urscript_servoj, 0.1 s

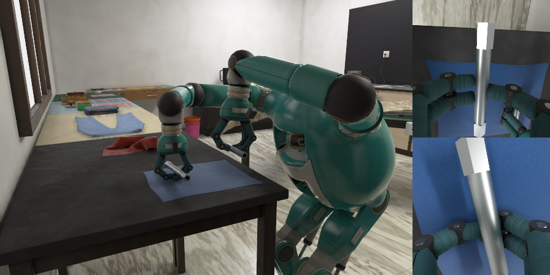R joints 124 35 -78 70 96 -91 -112, 581 4 841, 0 -1 -100, -100 9 0, 0, tips 0 -5 126, 12 4 129, -12 4 129. L joints 123 69 -62 119 -77 100 79, 455 142 951, 14 0 -99, 99 0 14, 10, tips 0 14 128, 12 -14 130, -12 -14 130. Torso joints 334. Base. Camera 829 861 1188, -38 -90 -24, -92 39 -2
servoj([2.1608, 0.6023, -1.3655, 1.2292, 1.6787, -1.5882, -1.9480]) # right
rq_move(255) # right
set_thumb([0.000, -0.005, 0.126]) # right
set_index([0.012, 0.004, 0.129]) # right
set_middle([-0.012, 0.004, 0.129]) # right
servoj([2.1514, 1.2093, -1.0797, 2.0685, -1.3471, 1.7441, 1.3851]) # left
rq_move(234) # left
set_thumb([0.000, 0.014, 0.128]) # left
set_index([0.012, -0.014, 0.130]) # left
set_middle([-0.012, -0.014, 0.130]) # left
set_torso([0.334])
set_base([0.000, 0.000, 0.0000])

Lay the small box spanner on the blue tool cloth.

servoj([2.1618, 0.6026, -1.3649, 1.2297, 1.6793, -1.5891, -1.9478]) # right
rq_move(198) # right
set_thumb([0.000, -0.025, 0.130]) # right
set_index([0.012, 0.021, 0.131]) # right
set_middle([-0.012, 0.022, 0.131]) # right
rq_move(255) # left
set_thumb([0.000, -0.001, 0.118]) # left
set_index([0.012, -0.003, 0.125]) # left
set_middle([-0.012, -0.003, 0.125]) # left
